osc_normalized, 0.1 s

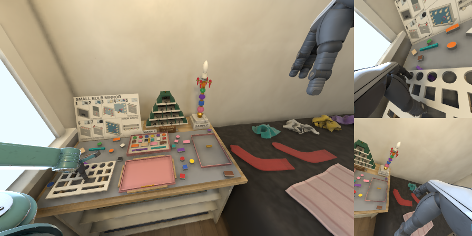R 470 -46 1298, 0 0 -100, 100 0 0, 96, tips 15 -12 123, 21 106 124, 4 106 125. L 242 617 811, 0 0 -100, -11 -99 0, 49, tips 15 -3 125, 15 -92 126, 6 -44 70. Base. Head 29 33. Camera 154 44 1361, 73 41 -54, 49 -87 0

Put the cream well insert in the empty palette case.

[0.000, 0.000, 0.000, 0.000, 0.000, 0.000, -1.00, 0.000, 0.000, 0.000, 0.000, 0.000, 0.000, 0.000, 0.000, 0.000, 0.015, -0.013, 0.024, 0.000, 0.000, 0.000, 0.29, 0.000, 0.000, 0.000, 0.000, 0.000, 0.000, 0.000, 0.000, -0.011, 0.000, 0.000, 0.000, 0.000, 0.000]
